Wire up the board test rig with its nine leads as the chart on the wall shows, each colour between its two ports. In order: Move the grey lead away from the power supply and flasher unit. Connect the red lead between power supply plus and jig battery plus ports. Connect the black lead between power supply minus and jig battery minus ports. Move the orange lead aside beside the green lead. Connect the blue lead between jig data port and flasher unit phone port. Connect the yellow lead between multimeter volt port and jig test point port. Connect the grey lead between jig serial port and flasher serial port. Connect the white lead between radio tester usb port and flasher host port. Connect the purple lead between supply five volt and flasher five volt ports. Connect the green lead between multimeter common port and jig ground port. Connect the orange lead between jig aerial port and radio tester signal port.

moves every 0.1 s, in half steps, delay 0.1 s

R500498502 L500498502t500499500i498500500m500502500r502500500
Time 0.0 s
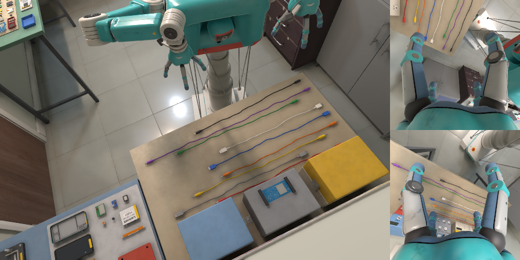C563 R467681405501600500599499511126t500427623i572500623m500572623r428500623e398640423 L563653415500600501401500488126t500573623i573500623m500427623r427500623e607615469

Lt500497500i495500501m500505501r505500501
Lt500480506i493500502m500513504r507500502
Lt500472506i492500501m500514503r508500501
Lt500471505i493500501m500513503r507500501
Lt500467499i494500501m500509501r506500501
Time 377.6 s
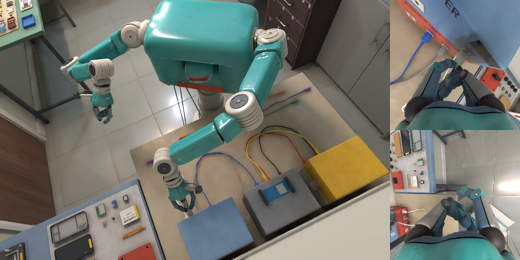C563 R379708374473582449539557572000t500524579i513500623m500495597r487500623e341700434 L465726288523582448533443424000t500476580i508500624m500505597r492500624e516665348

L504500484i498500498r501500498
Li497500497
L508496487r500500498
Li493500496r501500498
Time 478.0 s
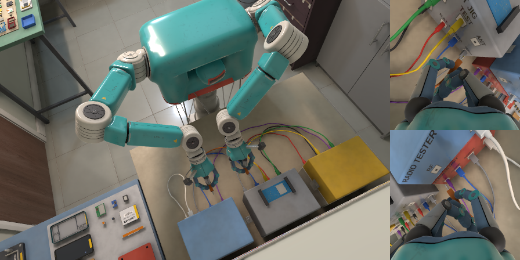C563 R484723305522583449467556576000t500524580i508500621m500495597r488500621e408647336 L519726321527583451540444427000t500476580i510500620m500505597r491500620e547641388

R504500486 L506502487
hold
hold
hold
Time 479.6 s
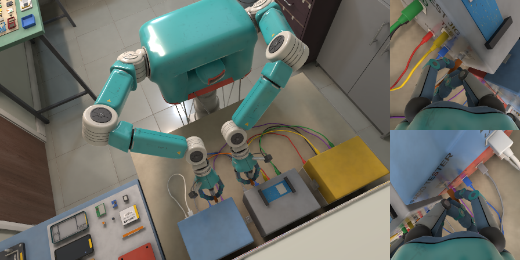C563 R488724297521584450467554577000t500524579i508500621m500495597r488500621e411650335 L522728312526583451539444426000t500476580i510500620m500505597r491500620e549647386

hold
hold
hold
R500498498 L500498498
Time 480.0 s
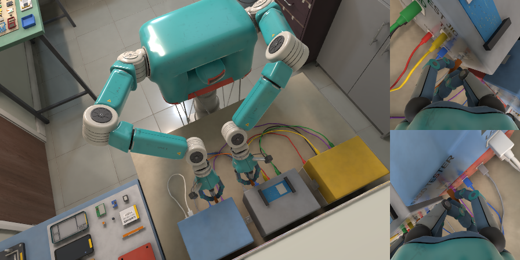C563 R488724297521584450467554577000t500524580i508500621m500495597r488500621e412650335 L522728312526583451539444426000t500476580i510500620m500505597r491500620e549647386

R503498494 L503498494
R505498495500504500500 L503498494500504500500
R505496495500506500500 L505498495500506500500
R501496494500498500500 L503498494500496500500
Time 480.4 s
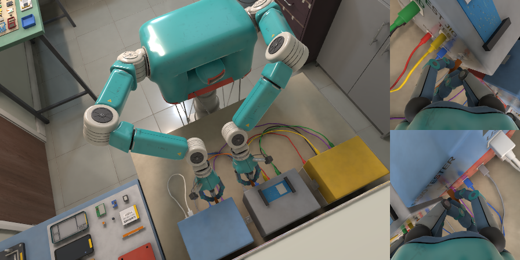C563 R488724297521584450468554578000t500524580i508500621m500495597r488500621e412650335 L523728311525583451538445426000t500476580i510500620m500505597r491500620e549648386

R499498494500490500500 L499498494500490500500
R499498494500498500500 L501498494498498500500
R505498495498508500500e514496500 L507498497498508500500
R505496497498504500500e508494501 L507498497500502500500
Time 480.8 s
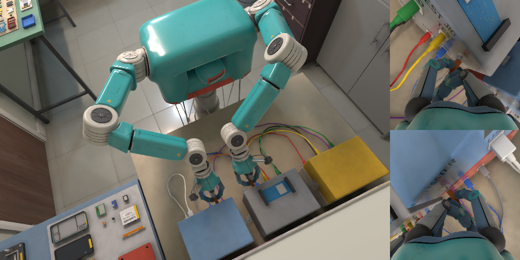C563 R488724296522584451466554577000t500524580i508500621m500495597r488500621e412650335 L522728311527583452540445427000t500476580i510500620m500505597r491500620e549649385

R499498496500494500500 L501498494500494500500
L499496496
R500498500500502500500 L502498500500500500500
L502498500
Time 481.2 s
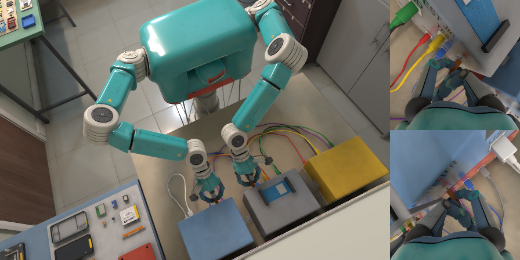C563 R488724296522584451466554577000t500524580i508500621m500495597r488500621e412649335 L523728310527583451539444427000t500476579i510500620m500505597r491500620e549649385

hold
hold
Li507500499r493500499
hold
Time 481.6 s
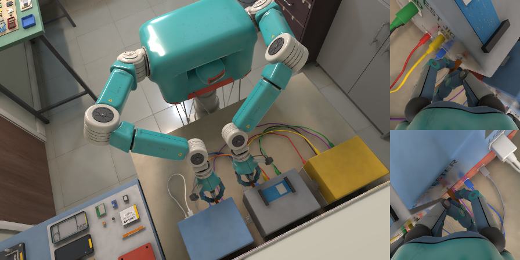C563 R488724296521584450467554577000t500524579i508500621m500495597r488500621e413649335 L523728310526583451539445426000t500476580i510500620m500505597r491500620e549649385

Li507500499r493500499
L500498502i508500500r492500500
Li504500502r496500502
Li500500503r499500503
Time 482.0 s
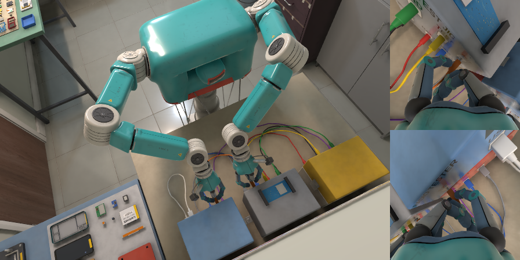C563 R488724296521584450467554577000t500524580i508500621m500495597r488500621e413649335 L523728310526583451539444427000t500476580i517500619m500505597r484500619e549649385

Li496500502r502500502
Li497500502r502500502
Li499500502
hold
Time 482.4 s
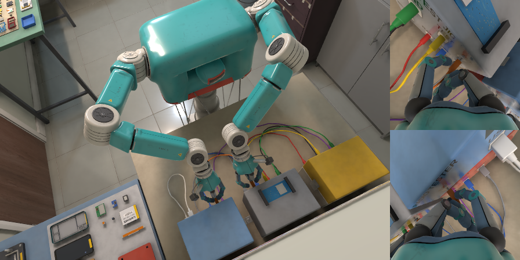C563 R488724296521584450467554577000t500524580i508500621m500495597r488500621e413649335 L523728310526583451539445427000t500476580i516500621m500505597r483500622e549649385

hold
Ri501500498r499500498
Ri507500500r493500499
Ri507500500r493500499
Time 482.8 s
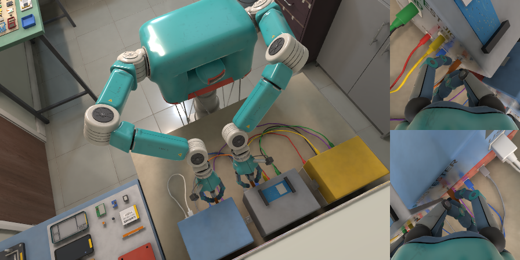C563 R488724296521584450467554577000t500524580i508500621m500495597r488500621e413649335 L523728310526583451539445427000t500476580i517500623m500505597r483500623e549649385

Ri507500500r493500499
Ri508500501r496500502
Ri504500502r500500503
Ri502500502r503500502
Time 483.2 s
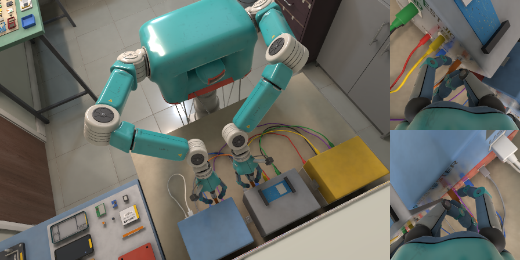C563 R488724295521584450467554577000t500524580i517500620m500495597r480500620e413649335 L523728310526583451539445427000t500476579i517500623m500505597r483500623e549649385

Ri499500502r503500501
Rr502500501
hold
hold
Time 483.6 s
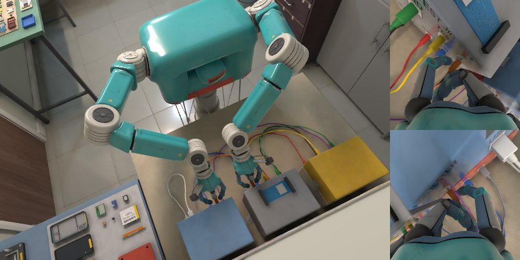C563 R488724295521584450467554577000t500524580i517500623m500495597r483500623e413649335 L523728310526583451539445427000t500476580i517500623m500505597r483500623e549649385

hold
hold
R497498508498500498500 L497496508498504500500
R496498512496500497500 L496496514498506500500
R496498516 L493496517498508500500e499482506
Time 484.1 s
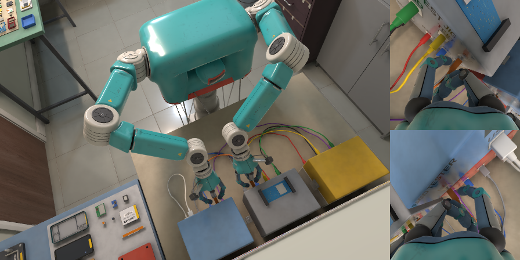C563 R488724296522584450468555577000t500524580i517500623m500495597r483500623e412649335 L523728311525583450538444426000t500476579i517500623m500505597r483500623e549648386

R498498516496500499500 L493498517498508500500
R496498514 L496498516498506498500
R497498510498500498500 L497498510498504498500
L497496506
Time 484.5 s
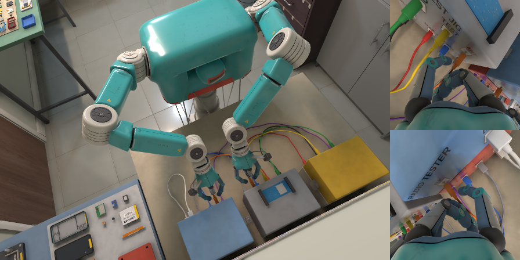C563 R487724299522582448468557576000t500524579i517500623m500495597r483500623e411649335 L522728314524582448533443425000t500476580i517500623m500505597r483500623e550645387

hold
hold
hold
Li493500500r507500500
hold
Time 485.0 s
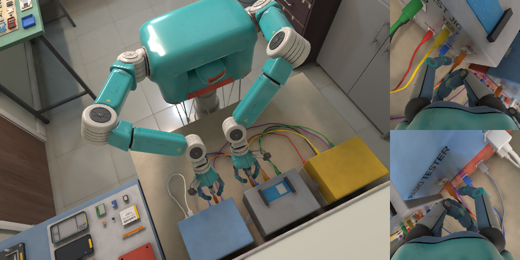C563 R487724299523582447468557576000t500524580i517500623m500495597r483500623e411649335 L521728314523582448533443425000t500476580i517500623m500505597r483500623e550644387

Li493500500r507500500
Li492500499r508500499
hold
hold
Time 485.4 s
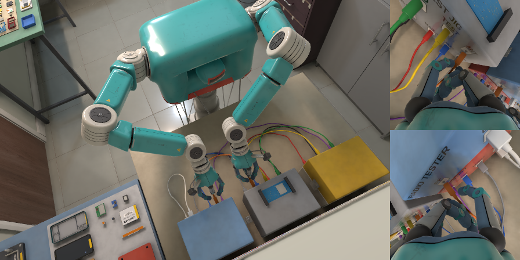C563 R487724299523582447468557576000t500524580i517500623m500495597r483500623e411649335 L521728314523582448533443425000t500476580i509500623m500505597r491500623e550644387

Li494500497r505500498
Li492500496r508500497
Li489500494r510500495
Li487500493r512500494
Li485500491r513500492
Lr515500491
Ri493500500r507500500
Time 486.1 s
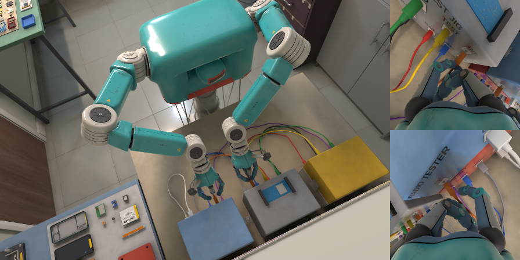C563 R487724299523582447468557576000t500524580i517500623m500495597r483500623e411649335 L521728314523582448533443425000t500476579i507500623m500505597r493500623e550644387

hold
Ri493500500r507500500
Ri492500499r508500498
hold
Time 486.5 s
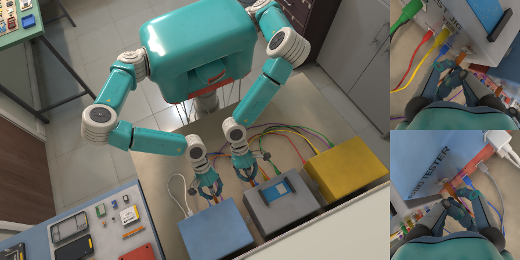C563 R487724299523582447468557576000t500524579i510500623m500495597r489500623e411649335 L521728314523582448533443425000t500476580i507500623m500505597r493500623e550644387

Ri495500499
Ri492500497r507500498
Ri490500496r510500497
Ri487500494
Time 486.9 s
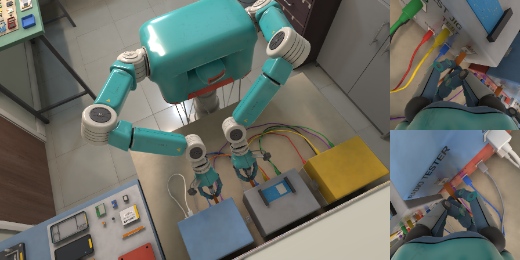C563 R487724299523582447468557576000t500524580i508500624m500495597r491500624e411649335 L521728314523582448533443425000t500476580i507500623m500505597r494500623e550644387

R500498502i486500492r512500495
Ri485500491r514500492
hold
hold
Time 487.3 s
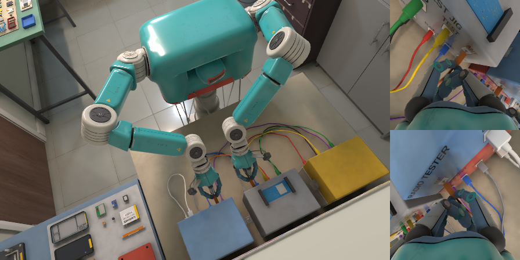C563 R487724299523582447468557576000t500524580i507500624m500495597r492500624e411649335 L521728314523582448533443425000t500476580i507500623m500505597r494500623e550644387

R500494500 L502496498
R501492496 L505494497
R501492490 L507494493i497500499r502500499
R504496486 L508496487i495500497r503500498
R506496487i497500498r504500497 L508496485i494500496r504500497
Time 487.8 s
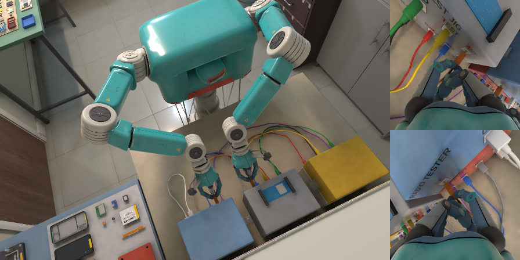C563 R487724299523582448468557576000t500524580i507500624m500495597r492500624e411649335 L522728314523582448533443425000t500476580i507500623m500505597r493500623e550645387

R504496486i496500496r505500496 L508496487i492500495r506500496
R504496486 L508496489i491500494r508500495
Ri493500495r509500494 Li489500494r510500494
Ri491500495r511500493
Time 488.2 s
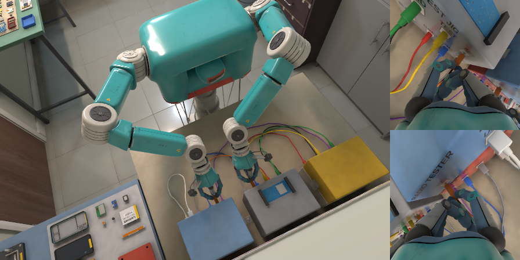C563 R488724298523582448468557576000t500524580i508500622m500495597r492500623e411649335 L522727313523582448533443425000t500476579i507500622m500505597r492500623e550645387

Ri488500495r513500493
hold
R506498489 L510498487
R508500485498500500500 L512500486
